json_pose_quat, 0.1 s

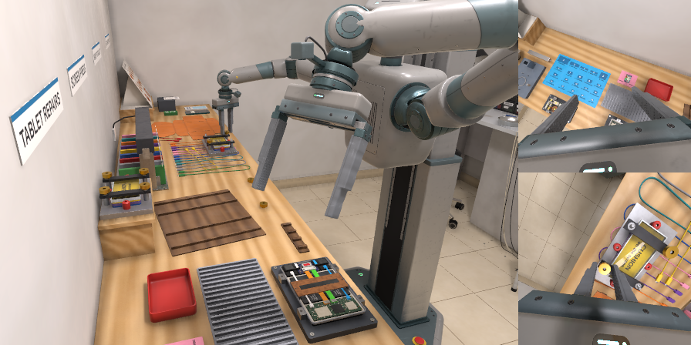R 400 -773 817, 0 0 -100, 92 39 0, 36. L 576 538 1104, 41 25 -88, 52 -85 0, 128. Base. Camera 783 1025 1361, -27 -88 -39, -96 29 1
{"right": {"position": [0.400, -0.773, 0.817], "rotation": [0.001, -0.552, -0.834, 0.001], "gripper": 0.036}, "left": {"position": [0.576, 0.538, 1.104], "rotation": [0.068, -0.933, -0.262, -0.237], "gripper": 0.128}, "base": [0.000, 0.000, 0.000]}

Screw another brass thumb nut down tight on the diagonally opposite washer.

{"right": {"position": [0.401, -0.772, 0.818], "rotation": [0.001, -0.254, -0.967, 0.001]}}
